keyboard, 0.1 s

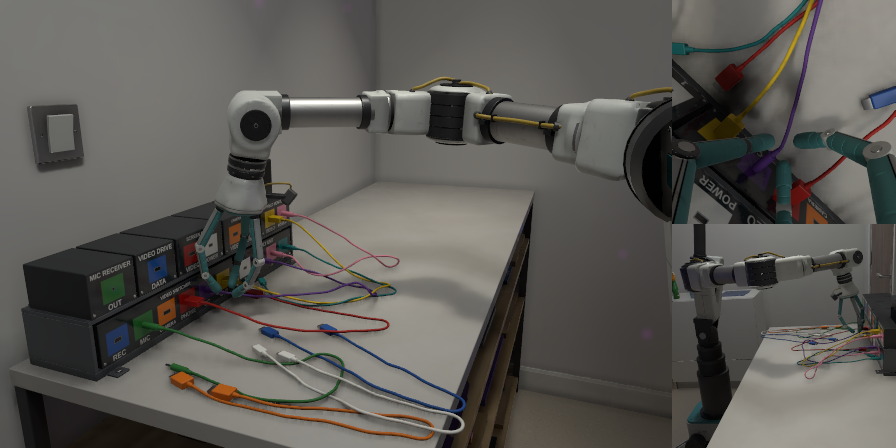R -189 337 880, -21 97 9, -13 6 -99, 22, tips 0 -17 200, 15 9 200, -16 9 200. Base. Camera 393, 0 25 97, 100 1 0

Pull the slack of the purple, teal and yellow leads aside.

> d12 r3 w1 x7 thumb 0 2 0 index -2 -1 -1 middle 3 -2 -1
